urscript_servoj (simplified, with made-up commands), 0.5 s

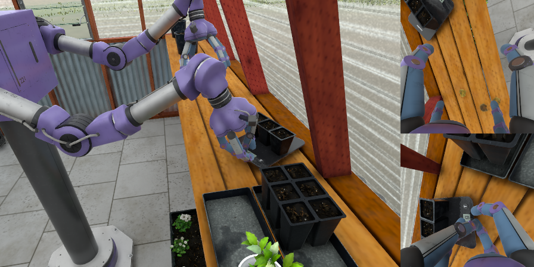R joints 53 8 65 39 -109 -128, 847 -351 1048, 48 -5 -88, -81 35 -47, 0, tips 0 24 163, 23 3 175, -1 31 179, -22 2 175. L joints 68 -13 59 78 -158 117, 758 54 1176, 14 -26 -95, -86 -52 2, 195, tips 0 110 179, 110 0 179, 0 -110 179, -110 0 179. Camera 669 -940 1484, 4 85 -53, 100 -8 -4
right: servoj([0.9251, 0.1395, 1.1394, 0.6883, -1.9023, -2.2302])
right: rq_move(255)
right: set_thumb([0.000, 0.024, 0.163])
right: set_index([0.023, 0.003, 0.175])
right: set_middle([-0.001, 0.031, 0.179])
right: set_ring([-0.022, 0.002, 0.175])
left: servoj([1.1899, -0.2236, 1.0368, 1.3680, -2.7568, 2.0340])
left: rq_move(0)
left: set_thumb([0.000, 0.110, 0.179])
left: set_index([0.110, 0.000, 0.179])
left: set_middle([0.000, -0.110, 0.179])
left: set_ring([-0.110, 0.000, 0.179])

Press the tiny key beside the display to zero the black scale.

right: rq_move(235)
right: set_thumb([0.000, 0.000, 0.179])
right: set_index([0.034, 0.000, 0.133])
right: set_middle([0.000, 0.035, 0.134])
right: set_ring([-0.034, 0.000, 0.134])
